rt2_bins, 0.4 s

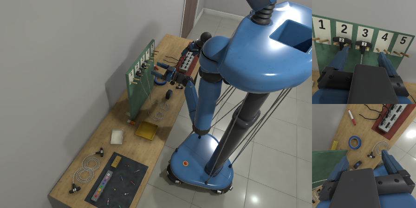R 478 -216 1070, 50 0 -87, -42 -87 -24, 94. L 484 145 1147, 93 34 13, 34 -94 0, 84. Base. Camera -205 912 2044, 42 -47 -78, -73 -68 3

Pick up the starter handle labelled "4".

0 128 128 93 128 128 128 0 128 128 94 128 128 128 27 128 128 128
